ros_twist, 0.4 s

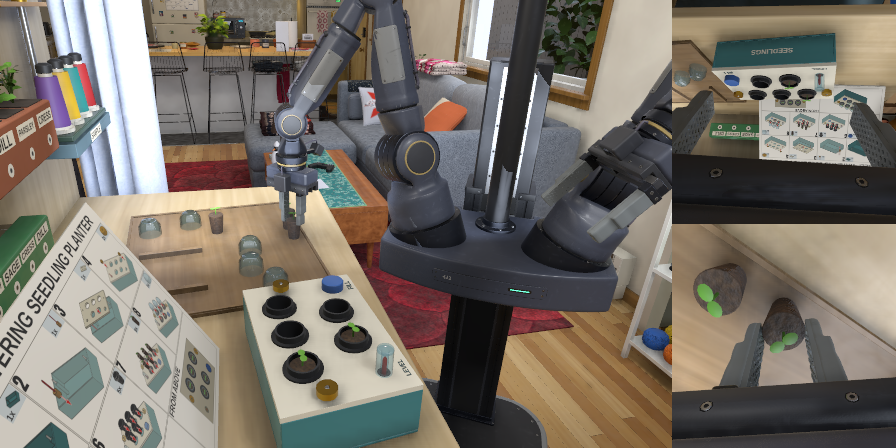R 113 -444 920, -1 0 -100, 24 97 0, 33. L 386 87 1123, 28 -62 -73, 91 40 0, 110. Base. Camera 1045 -21 1364, -86 -29 -41, -33 94 2

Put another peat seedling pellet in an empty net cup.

right_twist: {linear: {x: 0.071, y: 0.028, z: 0.108}, angular: {x: 0.00, y: 0.00, z: 0.00}}
right_gripper: {position: 0.032}
left_twist: {linear: {x: -0.001, y: 0.001, z: 0.000}, angular: {x: 0.00, y: 0.00, z: 0.00}}
left_gripper: {position: 0.110}
cmd_vel: {linear: {x: 0.000, y: 0.000}, angular: {z: 0.000}}
